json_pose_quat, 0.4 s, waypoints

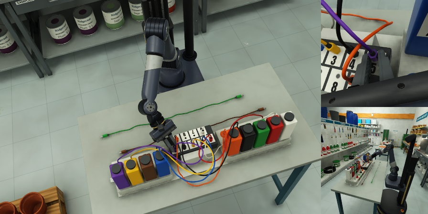R 581 -129 110, 66 29 -69, 42 -91 2, 15. Base. Camera 1221 -237 1443, -55 7 -83, 27 96 -10
{"arm": {"position": [0.581, -0.129, 0.110], "rotation": [0.077, -0.897, -0.202, -0.386], "gripper": 0.015}, "base": [0.000, 0.000, 0.000]}

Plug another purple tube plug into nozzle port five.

{"arm": {"position": [0.581, -0.129, 0.112], "rotation": [0.084, -0.903, -0.201, -0.371], "gripper": 0.000}}
